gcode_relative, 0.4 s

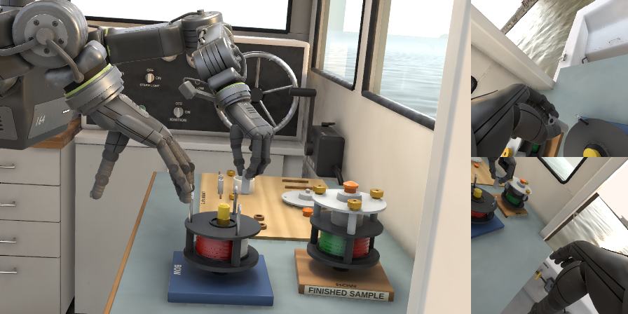R 423 -441 269, 0 0 -100, 94 34 0, 81, tips 13 -10 103, 18 89 104, 3 90 105, -11 90 102, -24 88 86. L 519 -115 221, -1 0 -100, -84 55 1, 6, tips 13 -30 105, 20 -50 105, 5 -48 105, -9 -35 48, -18 -35 44. Base. Camera 596 -1068 467, -10 97 -23, 99 12 7

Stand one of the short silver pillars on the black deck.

T2 G91 G1 X-1.8 Y-10.5 Z-3.4 A0.0 B0.0 C-0.3 S0.0
T2 M100 (thumb) 0.4 1.8 0.6
